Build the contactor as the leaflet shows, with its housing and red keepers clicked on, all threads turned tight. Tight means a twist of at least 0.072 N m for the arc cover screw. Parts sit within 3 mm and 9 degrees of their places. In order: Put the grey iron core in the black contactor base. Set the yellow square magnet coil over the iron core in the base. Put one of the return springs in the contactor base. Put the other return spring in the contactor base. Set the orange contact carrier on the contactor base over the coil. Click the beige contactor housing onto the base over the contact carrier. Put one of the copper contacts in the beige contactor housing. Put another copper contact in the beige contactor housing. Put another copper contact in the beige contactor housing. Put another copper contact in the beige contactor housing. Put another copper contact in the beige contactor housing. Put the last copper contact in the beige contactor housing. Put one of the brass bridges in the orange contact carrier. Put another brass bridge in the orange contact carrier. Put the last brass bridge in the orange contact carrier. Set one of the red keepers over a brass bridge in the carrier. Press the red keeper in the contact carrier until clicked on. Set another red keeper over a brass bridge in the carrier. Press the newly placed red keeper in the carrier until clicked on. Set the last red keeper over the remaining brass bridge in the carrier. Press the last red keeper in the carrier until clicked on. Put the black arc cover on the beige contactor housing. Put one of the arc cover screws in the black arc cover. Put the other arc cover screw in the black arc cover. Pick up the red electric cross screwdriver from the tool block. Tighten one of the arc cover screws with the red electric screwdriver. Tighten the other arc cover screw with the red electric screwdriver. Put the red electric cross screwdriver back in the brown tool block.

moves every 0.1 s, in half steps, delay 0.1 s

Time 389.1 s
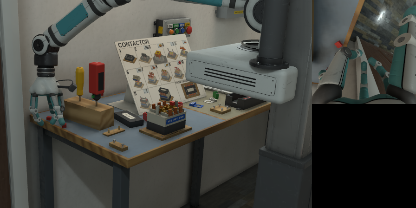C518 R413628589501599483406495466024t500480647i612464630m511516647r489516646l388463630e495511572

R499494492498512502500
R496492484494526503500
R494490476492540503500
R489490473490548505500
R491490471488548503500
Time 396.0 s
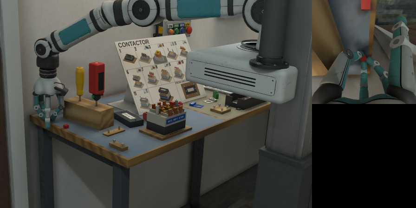C518 R408634619498600503401497513013t500485646i599468640m508511646r491512646l403469642e496531580

R504450500i498501501
R504422500
R506396499i497501502
R514382497498502500500t500506497i497501502m498494497
R526380496498504500500
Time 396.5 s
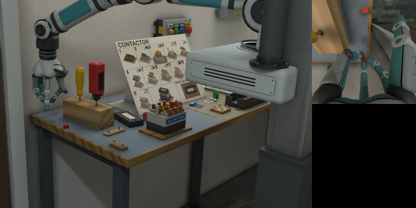C518 R409615619497600503401497513013t500485646i598468641m508512647r491512646l403469642e497515579

R544384494500508500500
R559392490500510498500t500507497r503496497
R575404489500512498500i498500501m497493496r503495497l497499498
R587416488500514498500t500508496m496493496
R597424485500516498500i498501501
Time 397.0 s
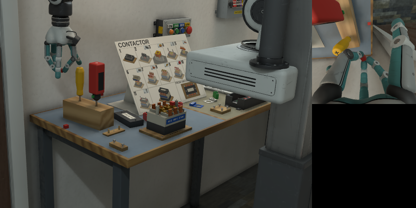C518 R423586617497600503402497522013t500485647i595469643m508511647r491512646l403469642e507482576

R601428484498516500500i498501501
R603432484498518500500i498501501
R605438484500518498500
R611452483500518498500i498501501m497493496l499499499
R615472481500520498500
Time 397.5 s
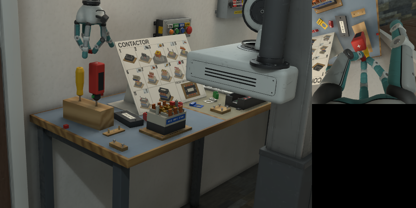C518 R450569612497600503407496537012t500486647i592470644m508511647r491512646l402468641e528456570

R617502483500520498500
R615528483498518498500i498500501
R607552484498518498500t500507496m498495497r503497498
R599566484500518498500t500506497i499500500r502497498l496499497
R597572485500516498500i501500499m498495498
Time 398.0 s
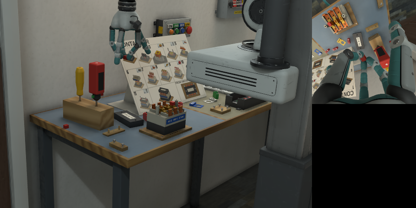C518 R480575607498600503415497553013t500486646i590470645m508511647r491512646l403468642e545445564

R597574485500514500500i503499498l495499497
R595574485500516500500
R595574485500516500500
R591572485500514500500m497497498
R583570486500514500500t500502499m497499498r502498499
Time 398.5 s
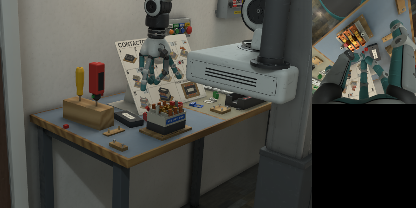C518 R507597603499600503424497565004t500491644i592470643m507507645r492509644l400468640e547446569

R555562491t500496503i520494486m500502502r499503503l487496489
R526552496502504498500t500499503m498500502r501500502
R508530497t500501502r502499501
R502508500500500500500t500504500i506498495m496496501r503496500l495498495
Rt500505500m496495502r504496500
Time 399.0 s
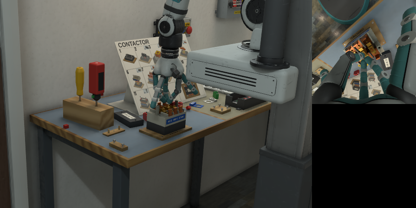C518 R515609602500600504427498569005t500491646i611464630m506507647r492510647l390464632e542451576

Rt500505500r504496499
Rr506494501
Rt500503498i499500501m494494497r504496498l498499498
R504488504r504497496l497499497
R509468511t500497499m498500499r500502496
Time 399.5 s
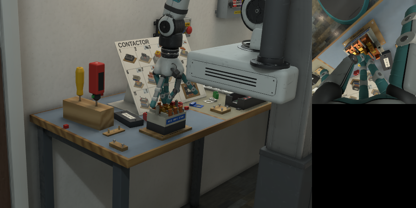C518 R515608602500600503427497569000t500494647i613463629m506504650r493506649l390464632e543450575

R519464534t500490500m504509499r497508498
R535484573t500488500i500500499m505510496r496509499l496499496
R546504602498500500500m506510497
R551512612
R551512612498500500500
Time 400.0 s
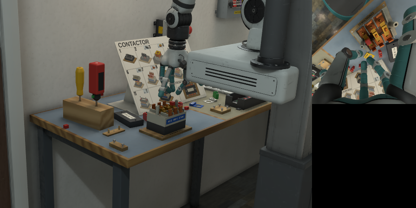C518 R522604619499600502427498569019t500482647i612464630m510513647r490514646l389464631e549450580

R551512610i500500501m501502500
R549516608500500498500
R548528604500500498500i500500501
R543544594
R538564583
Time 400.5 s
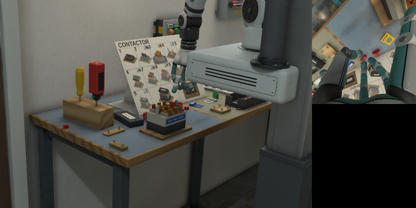C518 R535610648500600500427500568022t500481647i612463630m512516647r489515647l389464631e554459598

R533572569500500500500i501500499
R525562552
R515540533i502499498
R507516513
hold
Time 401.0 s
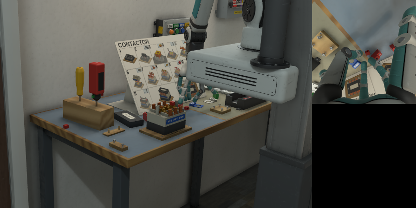C518 R541625663499600499427500568022t500481647i611464630m512516647r489515647l389464631e557474613

Ri501500499
hold
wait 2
Ri502499498
R498498496
hold
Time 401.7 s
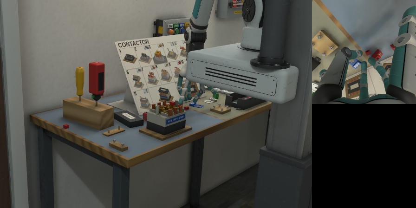C518 R542625663500600500427500568022t500481647i611464631m512516647r489515647l389464631e557475614

hold
hold
R515500515503512494500
R531500529507526489500
R540500538511532487500
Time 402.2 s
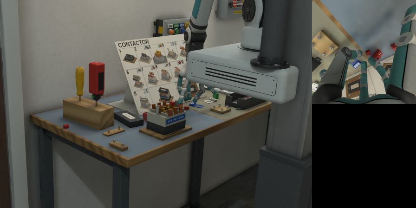C518 R542625664501600501429500571022t500481647i613463629m512516647r489515647l389464631e556475614

R542498542513534487500
R542498542515534487500
R542498544515534487500
R544500542515536487500
R542500540517534488500
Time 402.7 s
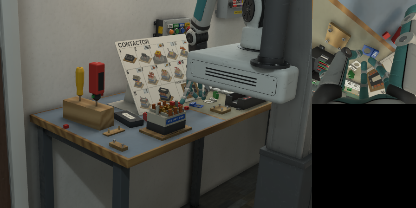C518 R554626676515598509455498589022t500481647i613463629m512516647r489515647l389464631e558478616

R533504533515526490500
R522510522509518493500
R511518509506510497500
R504520500
R503514488
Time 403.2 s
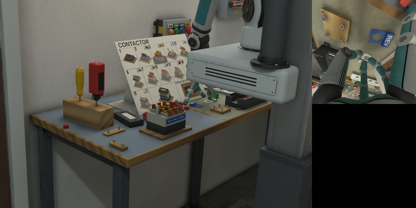C518 R561628684524596515474491596022t500481647i613463629m512516647r489515647l389464631e559483620

R502502482
R502496478
R502498478
R504500476
R504498476
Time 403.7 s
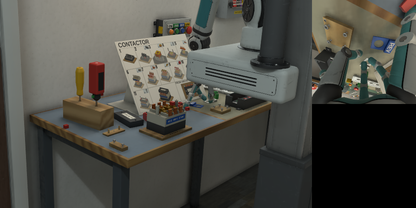C518 R562630680524596516475491596022t500481647i613463629m512516647r489515647l389464631e559482619

R502498476
R502496480
R503486488
R502476498
R500472498
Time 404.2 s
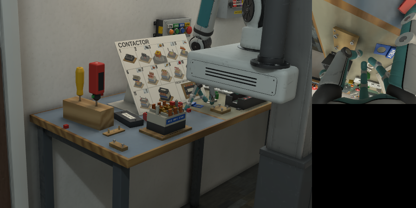C518 R563629675524596516474491596022t500481647i613463629m512516647r489515647l389464631e559479617

R500476496
R502486496
hold
hold
hold
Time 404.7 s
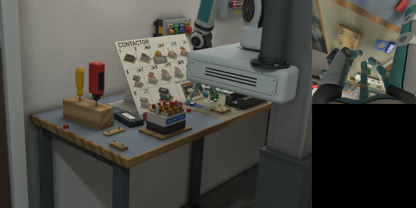C518 R563625674524596516474491596022t500481647i613463629m512516647r489515647l389464631e560476615

R489472493498504504500
R476450482497510508500
R452460464494520519500
R431488448491528527500
R420506445487532529500
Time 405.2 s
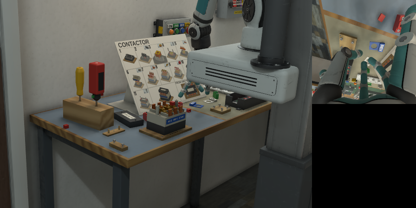C518 R555618669516598510486492599022t500481647i613463629m512516647r489515647l389464631e559470611

R425516447487530527500
R448534463490520519500
R474546478493512511500
R491534491
hold
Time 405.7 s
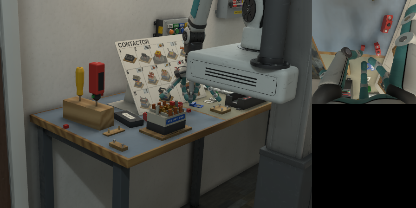C518 R540626659501600500506500600022t500481647i613463629m512516647r489515647l389464631e555473612

R502500498
hold
Rt500489500m496494500r504494500
Rt500487500
Rt500489500
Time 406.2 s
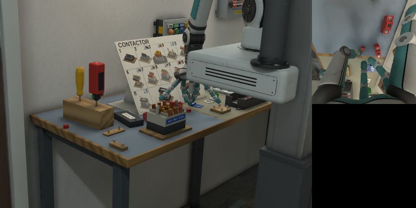C518 R540626659500600500506500600023t500475647i613463629m510513647r490513647l389464631e555474613

hold
hold
hold
Rm499500500
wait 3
Rm506509500
hold
Rm506509500
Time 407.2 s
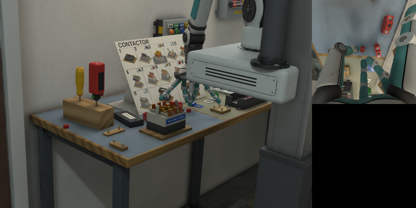C518 R540626659500600500506500600024t500467647i613463629m508512647r493510647l389464631e555474613

Rm507509499
Rm507510500
Rm508511500
Rm510513501
Rm510514501
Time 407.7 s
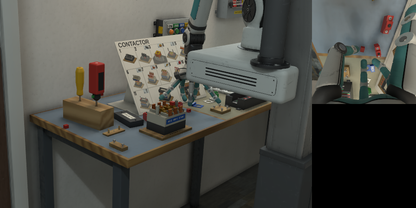C518 R540626659500600500506500600036t500467647i613463629m519527646r493509647l389464631e555474613

Rm509513500
hold
hold
hold
R512506475500494500500
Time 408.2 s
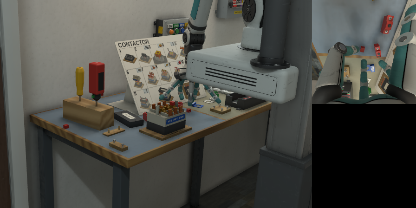C518 R540626659500600500506500600049t500467647i613463629m531543647r493509647l389464631e555474613

R521514452500488500500
R523520450500488502500
R516524462500492502500
R510526479500496500500
R505524491
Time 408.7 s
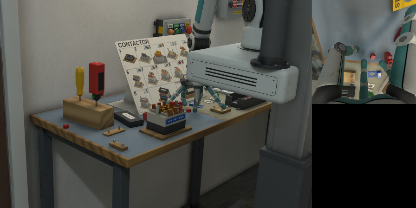C518 R544631650499600500498500600049t500467647i613463629m531543647r493509647l389464631e556474613

R502514498
R502504498
R502496498
R504492496
R505490493
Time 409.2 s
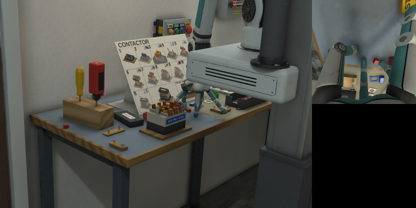C518 R545634649500600500498500600049t500467647i613463629m531543647r493509647l389464631e556476614

R505490493
R505490493
R505490493
R505492493
R505494493
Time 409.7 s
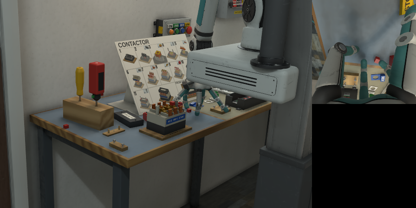C518 R546632647500600500498500600049t500467647i613463629m531543647r493509647l389464631e556474613

R505494491
R507494491
R507496491
R507496491
R505496491
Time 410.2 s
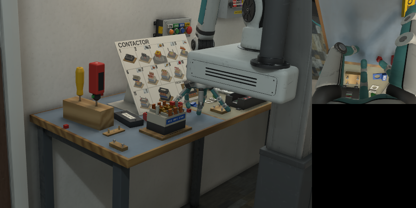C518 R547631646500600500498500600049t500467647i613463629m531543647r493509647l389464631e557472612

R505496491
R503492494
R504488498
hold
hold
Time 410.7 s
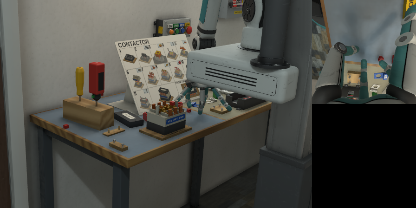C518 R548629644500600500498500600049t500467647i613463629m531543647r493509647l389464631e558471611

R500498498
hold
R498498502
R489502513
R482506524
R484512522
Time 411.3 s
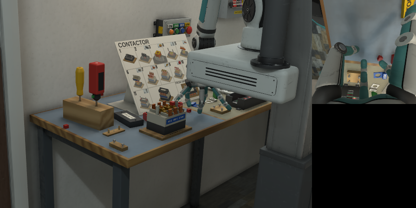C518 R547629646500600500498500600049t500467647i613463629m531543647r493509647l389464631e558471611

R493516511
R498520502
R502518500
R502510498
R504502496
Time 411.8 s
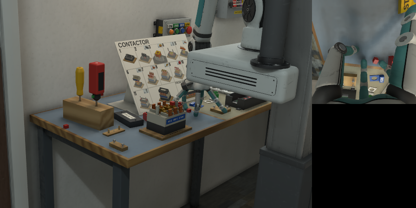C518 R545634649500600499498501600049t500467647i613463629m531543647r493509647l389464631e556476614

R503496494
R504494496
R504492496
R505492493
R505494493
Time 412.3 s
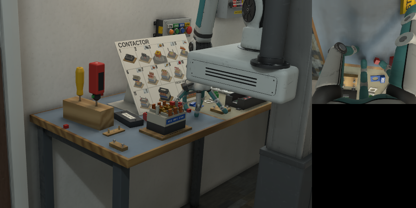C518 R545633648500600500498500600049t500467647i613463629m531543647r493509647l389464631e556475614

R504494496
R504492496
R505492493
R507494491
R507496491
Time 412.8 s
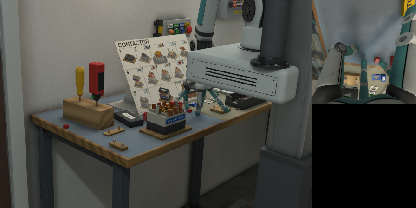C518 R546632647500600500498500600049t500467647i613463629m531543647r493509647l389464631e557474613

R507496491
R507494491
R505490493
R502486496
R500488498
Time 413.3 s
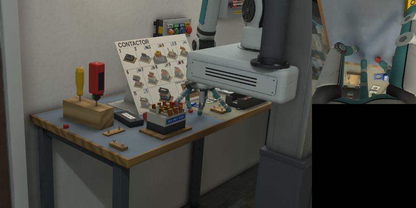C518 R548631645500600500498500600049t500467647i613463629m531543647r493509647l389464631e558472612

hold
hold
hold
R499502514
R497506528
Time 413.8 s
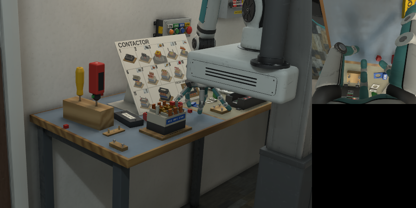C518 R548629645500600500498500600049t500467647i613463629m531543647r493509647l389464631e558471611

R496512522
R499516508
R500518500
R502516498
R505510491
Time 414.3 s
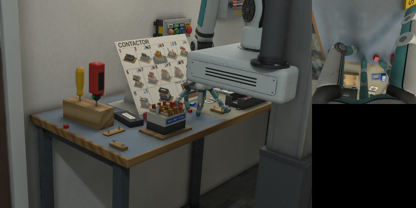C518 R547634649500600499498501600049t500467647i613463629m531543647r493509647l389464631e557475614

R511502485
R512500481m500499500r500501500
R512496483m500498500
R507478489m500497500
R504462496m500498500
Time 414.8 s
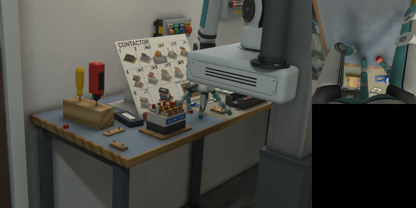C518 R549633645500600500498500600049t500467647i613463629m532542647r493510647l389464631e558474613

R500470498m499500500
R502488498
Rm500501500
hold
R500500500
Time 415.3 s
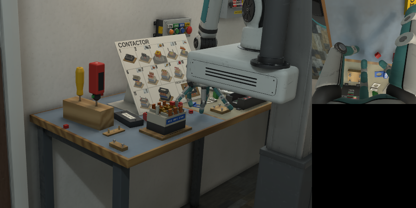C518 R549629646500600500498500600049t500467647i613463629m531542647r493510647l389464631e559471611

R498510504
R495520509
R497524506
R500520502
R505512493
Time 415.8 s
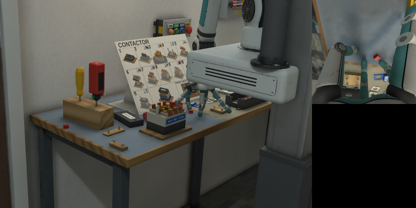C518 R549634647500600499498501600049t500467647i613463629m531543647r493510647l389464631e558475614

R507502487
R506500483r500499500
R507496485m499499500
R505478491
R502462498
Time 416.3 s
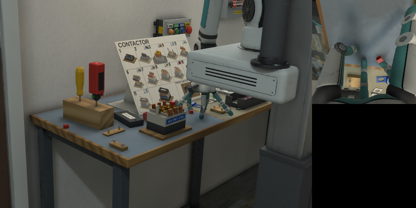C518 R550634644500600500498500600049t500467647i613463629m531543647r493510647l389464631e558475614

R502470498
hold
hold
R500498500
hold
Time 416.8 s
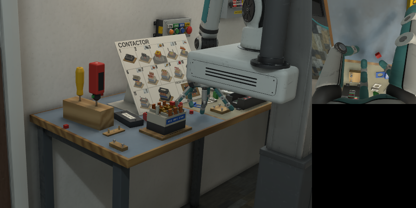C518 R550629644500600500498500600049t500467647i613463629m531543647r493509647l389464631e559471611

hold
R500472500500510500500t500504500m498497500r496506500l499499498
R496450502500524500500t500507500m496494500
R493462507502546500500t500510500m494492500
R489490509500564500500t500506500m493491500l497499497
R487504513500572500500t500506500m493491500
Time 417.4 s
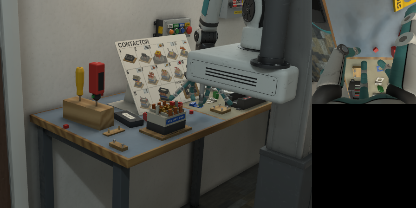C518 R549622645500600500517500599044t500474647i613463629m528538647r490514646l391464633e560466607

R489508511500574500500t500504500m493491500
R489506509500574500500m493491500
R489506509500574500500m493490500
R489506511500574500500m493490500
R489506511500574500500t500502499m498497499r500499499
